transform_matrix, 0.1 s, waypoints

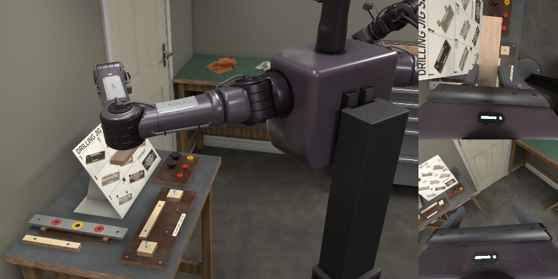R 363 -412 516, 71 24 -66, 26 -96 -7, 110. L 516 369 306, 29 -29 -91, -71 -70 0, 43. Base. Camera -674 795 968, 75 -46 -47, -52 -85 -1
right matrix: 0.650 0.258 0.714 0.363 0.118 -0.963 0.241 -0.412 0.750 -0.072 -0.657 0.516; gripper: 0.110
left matrix: 0.642 -0.711 0.286 0.516 -0.651 -0.703 -0.286 0.369 0.404 -0.002 -0.915 0.306; gripper: 0.043
base: 0.000 0.000 0.000

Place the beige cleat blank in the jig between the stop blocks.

right matrix: 0.649 0.258 0.716 0.362 0.118 -0.963 0.240 -0.412 0.752 -0.072 -0.656 0.516
left matrix: 0.642 -0.711 0.288 0.489 -0.650 -0.703 -0.286 0.358 0.406 -0.004 -0.914 0.250; gripper: 0.032
